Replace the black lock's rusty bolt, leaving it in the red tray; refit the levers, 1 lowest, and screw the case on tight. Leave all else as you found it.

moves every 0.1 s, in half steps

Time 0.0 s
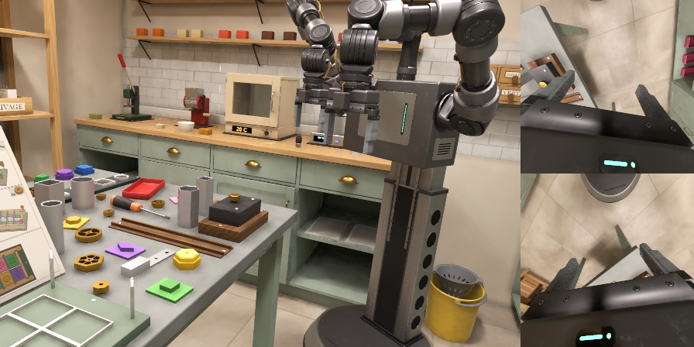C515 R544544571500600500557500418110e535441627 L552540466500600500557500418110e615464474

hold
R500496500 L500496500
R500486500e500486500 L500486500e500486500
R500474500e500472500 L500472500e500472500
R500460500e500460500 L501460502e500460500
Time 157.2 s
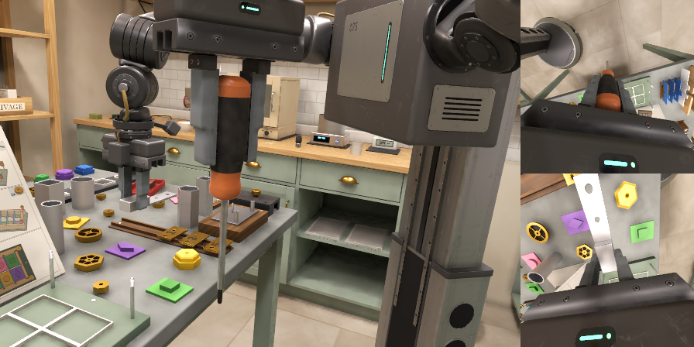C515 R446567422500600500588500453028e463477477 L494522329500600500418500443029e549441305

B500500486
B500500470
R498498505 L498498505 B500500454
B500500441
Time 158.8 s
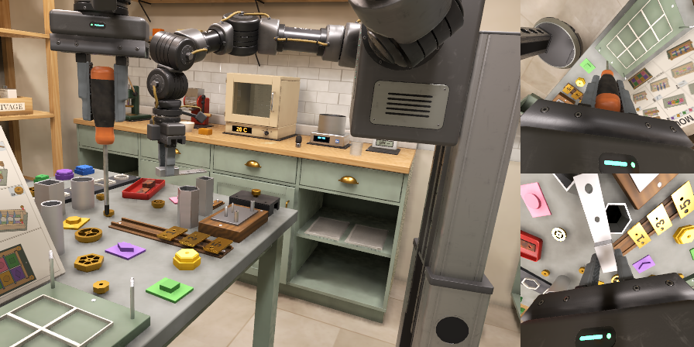C515 R446567485500600500559500420028e486477527 L449522379500600500401500484029e489441335

hold
hold
hold
hold
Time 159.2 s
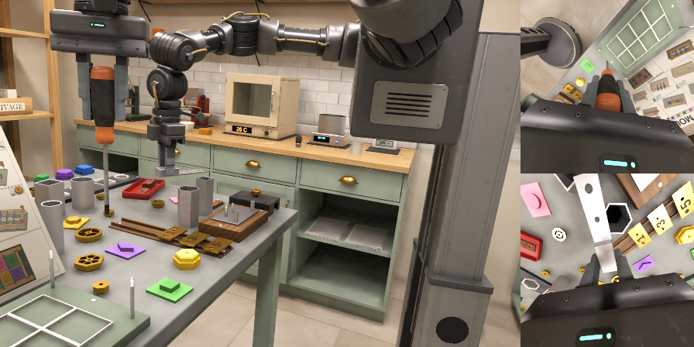C515 R446568485500600500559500420028e486477527 L449522380500600500401500484029e489441335

hold
R504492500500492500500
R509486505500482500500e502478506
R517484510499464498500e503474512
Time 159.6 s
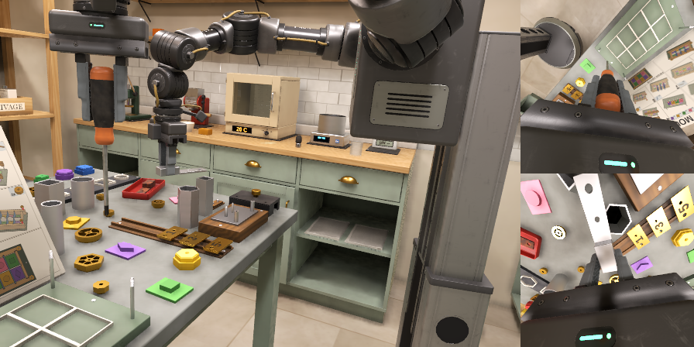C515 R447567485500600500564500423028e486476527 L449522379500600500401500484029e489441335

R527486513499446498500e504474520
R533490512500432500500e505474528
R538496513500426500500e506474526
R538496514500422500500e507472521
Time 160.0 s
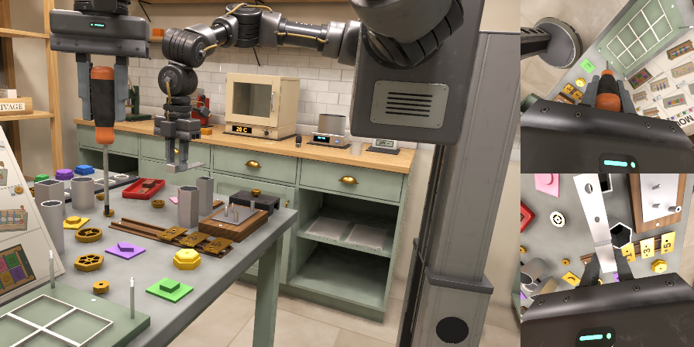C515 R453565488500600500591500459028e487470533 L449522380500600500401500484029e489441335

R537498515502424499500
R537496515502424499500
R537496515500422500500
R537498515500422500500
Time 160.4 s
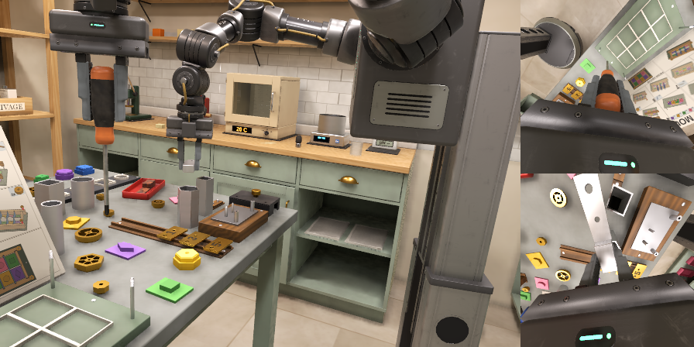C515 R461565491500600500599500514028e488466537 L449522379500600500401500484029e489441335

R537498515500422500500e507476512
R537496515500422500500e508474514
R538498514500424500500e508476514
R537498515502424499500e507480512
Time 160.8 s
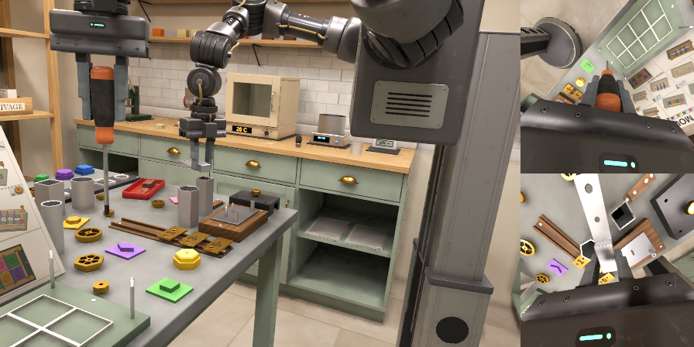C515 R468565494500600500576500565028e490461541 L449522380500600500401500484029e489441335

R538498513502422499500e507480512
R536496513500422500500e508478510
R536496513500422500500e508478510
R537498515500422500500e508480508
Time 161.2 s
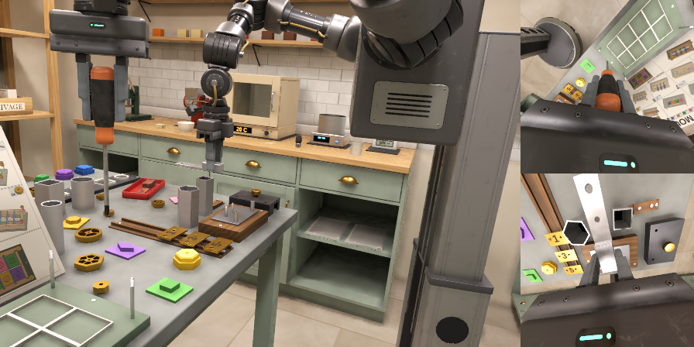C515 R476565497500600500530500595028e492457543 L449522380500600500401500484029e489441335

R537498515500422500500e508482508
R537498515500422500500e508484508
R537498515500422500500e507490512
R537496515500422500500e507496517
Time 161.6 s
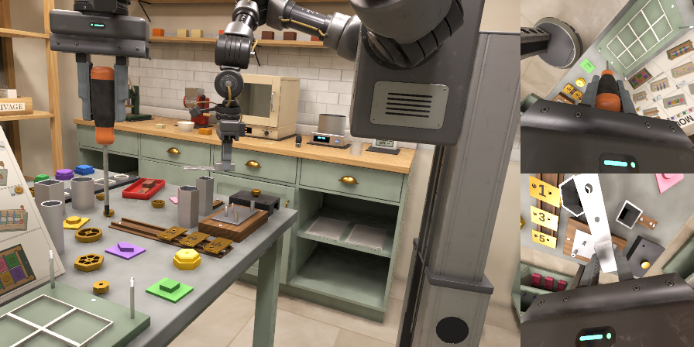C515 R483565500500600500474500597028e493454545 L449522380500600500401500484029e489441335

R538498514500422500500e506496515
R538498514500422500500e505508524
R536500513500424500500e504516526
R533514512500430500500e499522520
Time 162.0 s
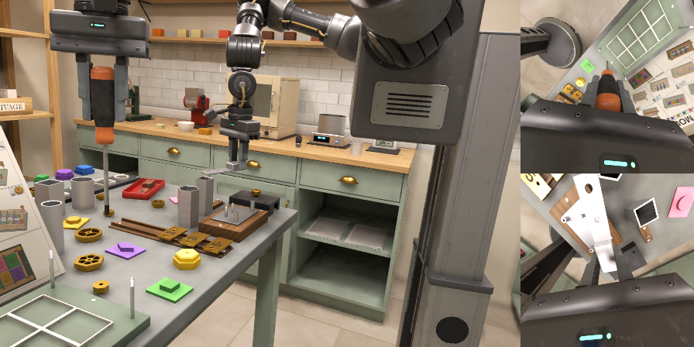C515 R491565503500600500427500568028e494455549 L449522380500600500401500484029e489441335

R527530513500440500500
R518560508500460500500e488570513
R510582504500478500500e486592514
R505578502e490586506
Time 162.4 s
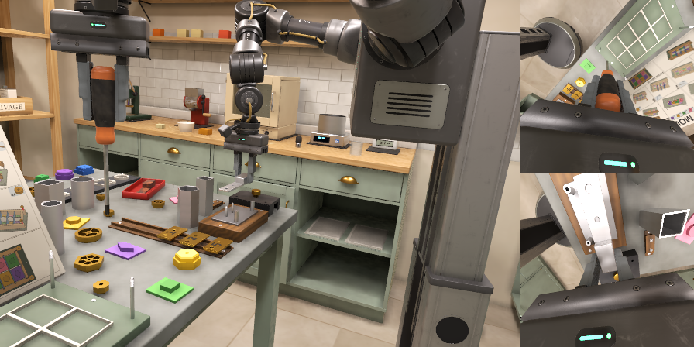C515 R495577504500600500409500542028e492468552 L449522379500600500401500484029e489441335

R501556502e496564506
R501532497e501544513
R504514498e502532510
R500504500e501516508
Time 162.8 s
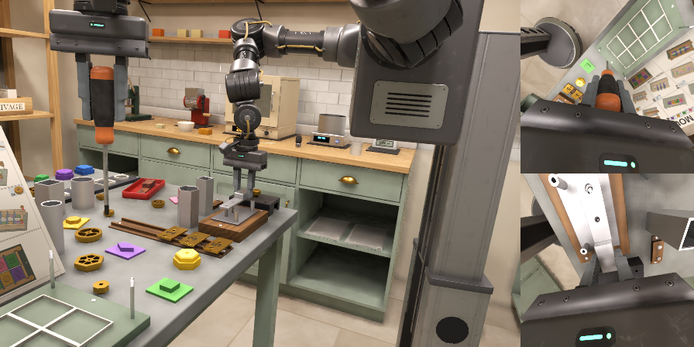C515 R495585505500600500409500541028e491479553 L449522380500600500401500484029e489440335

R500500500e501504502
hold
hold
hold
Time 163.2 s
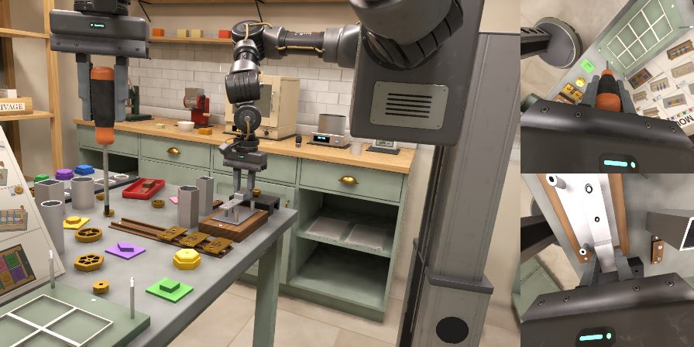C515 R495585505500600500409500541028e492479553 L449522380500600500401500484029e489441335

hold
R502504499498498501500
R502512499
R500522500
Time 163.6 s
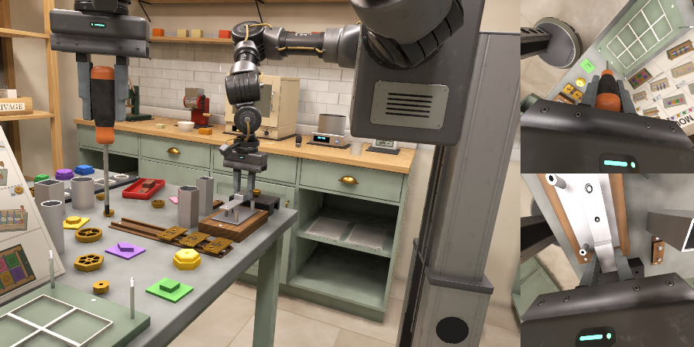C515 R495587505500600500409500541028e492481554 L449522380500600500401500484029e489441335

R500526500
R500520500
R502512499500500500500
hold
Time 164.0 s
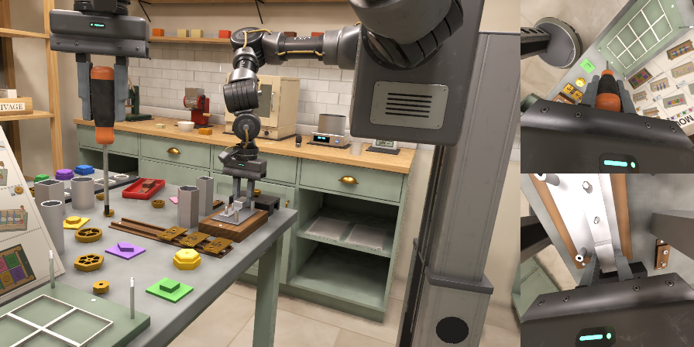C515 R495591505500600500409500541028e492485553 L449522380500600500401500484029e489441335

hold
hold
R500500500500500500521
hold
hold
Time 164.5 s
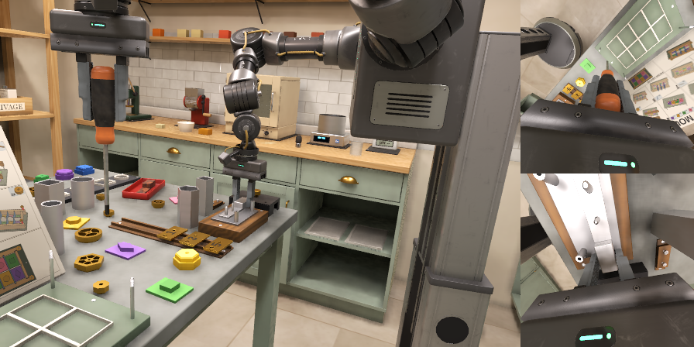C515 R495592505500600500409500541037e492485553 L449522380500600500401500484029e489441335

hold
hold
hold
R502496499
R502488499
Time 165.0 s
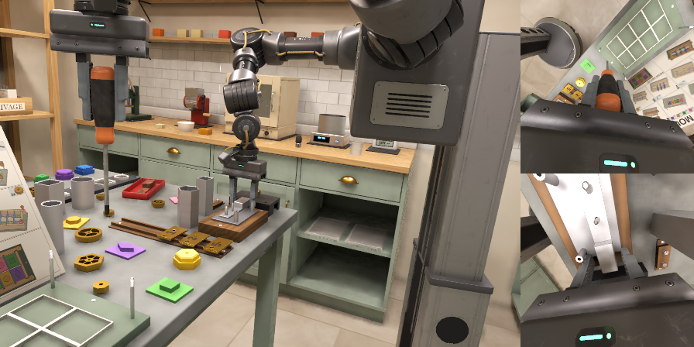C515 R495591505500600500409500541049e492485553 L449522380500600500401500484029e489441335

R499474498
R496460495
R487454475
R472462447
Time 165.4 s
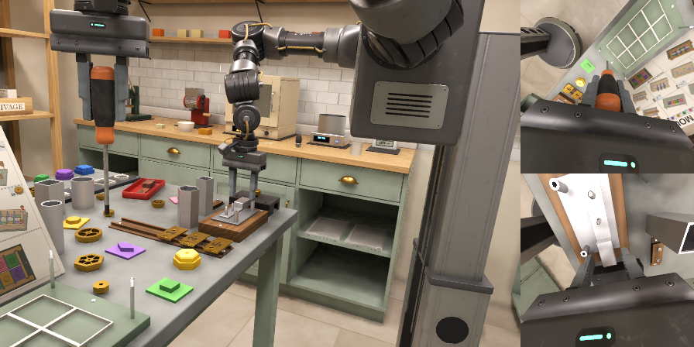C515 R494584503500600500409500541049e491479552 L449522380500600500401500484029e489441335

R456476419e476478417
R441490394
R435498380
R434502378
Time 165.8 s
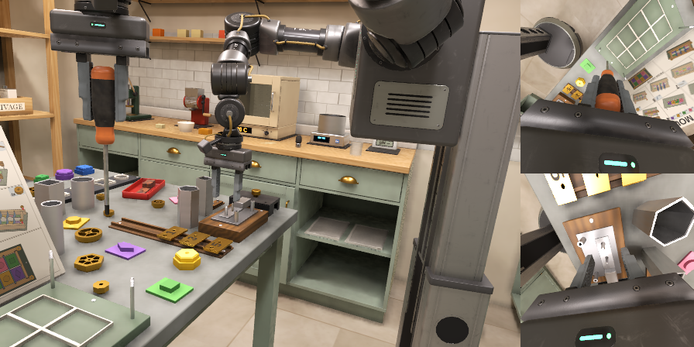C515 R483581482500600500409500541049e486477533 L449522379500600500401500484029e489441335

R427506392
R417516415
R411532448
R410548476
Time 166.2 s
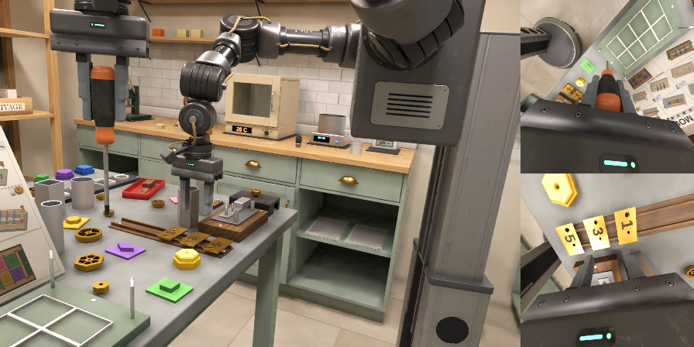C515 R466585464501600500409501541049e486482512 L449522379500600500401500484029e489441335

R427556496e507564460
R453556502e509564475
R479548507e509550490
R493532505e505536496
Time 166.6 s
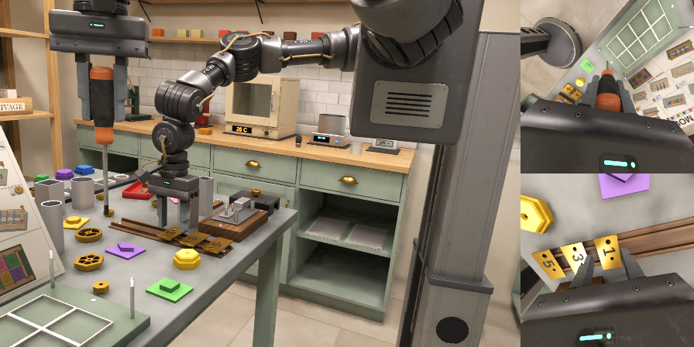C515 R455595463501600500409501541049e487494505 L449522380500600500401500484029e489441335

R500516504
hold
hold
hold
R500500500500500500460
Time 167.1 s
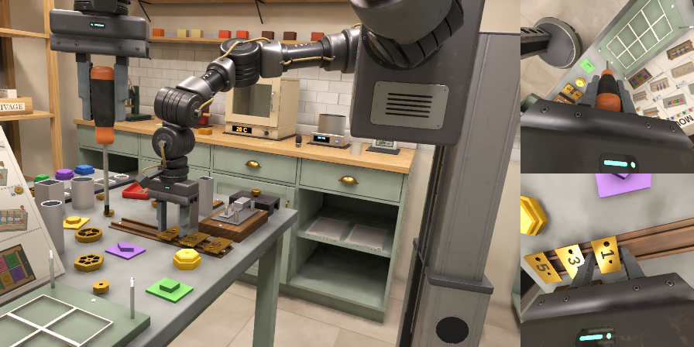C515 R455598463500600500409500541049e488496505 L449522379500600500401500484029e489441335

R502500499500500500460
R502500499500500500460
R501498502500500500460
hold
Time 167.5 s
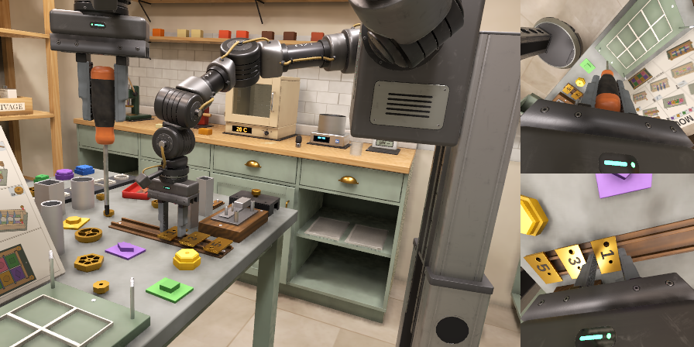C515 R455598463500600500409500541040e488496505 L449522379500600500401500484029e489441335

hold
R502496499
R504488500
R518472501
